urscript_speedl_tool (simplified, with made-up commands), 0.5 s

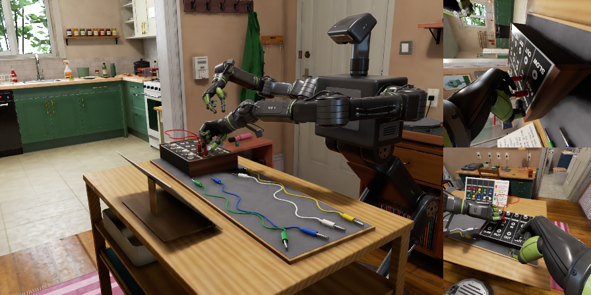R -21 252 1479, 30 81 -50, -87 1 -50, 13, tips 15 27 125, 15 66 125, 6 44 74, -10 40 66, -22 39 59. L -76 356 1251, -65 71 -28, 45 6 -89, 14, tips 17 -26 107, 17 -68 108, 6 -43 73, -10 -40 66, -21 -39 59. Base. Camera 450, -1 27 96, 100 3 0

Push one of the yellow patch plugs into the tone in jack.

right: speedl(in_tool([0.000, 0.000, 0.000, 0.00, 0.00, 0.00]), a=5)
right: rq_move(221)
right: set_thumb([0.000, 0.000, 0.000])
right: set_index([0.000, 0.000, 0.000])
right: set_middle([0.000, 0.000, 0.000])
right: set_ring([0.000, 0.000, 0.000])
right: set_little([0.000, 0.000, 0.000])
left: speedl(in_tool([0.001, 0.037, -0.162, -0.02, 0.10, -0.15]), a=5)
left: rq_move(220)
left: set_thumb([0.000, 0.000, 0.000])
left: set_index([0.000, 0.000, 0.000])
left: set_middle([0.001, 0.001, -0.001])
left: set_ring([0.000, 0.001, 0.002])
left: set_little([0.000, 0.000, 0.000])
set_base([0.000, 0.000, 0.000])
